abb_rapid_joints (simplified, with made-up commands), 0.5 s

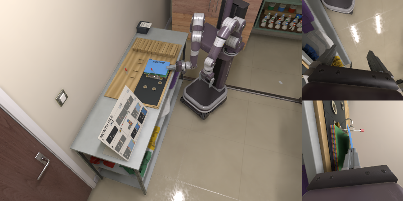R joints -39 52 45 82 77 -86 84, 482 -127 68, 78 -62 -7, 11 2 99, 1. L joints 7 8 42 96 0 34 -7, 403 230 113, 0 0 -100, 0 100 0, 94. Torso joints 688. Base. Camera 1416 864 1482, -34 -47 -81, -75 65 -6
T_ROB_R: MoveAbsJ [-39.0,52.1,45.0,82.0,77.4,-85.8,84.5], v10, fine, tool0;
T_ROB_R: g_MoveTo 0.5;
T_ROB_L: MoveAbsJ [6.7,7.7,42.5,96.3,-0.1,33.6,-6.6], v10, fine, tool0;
T_ROB_L: g_MoveTo 94.0;
Set_torso [688.2];
Set_base [0.0,0.0,0.0];

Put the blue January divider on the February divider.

T_ROB_R: MoveAbsJ [-38.8,53.3,45.1,80.9,77.2,-83.2,85.4], v40, fine, tool0;
T_ROB_R: g_MoveTo 0.0;
Set_base [0.2,0.1,0.0];
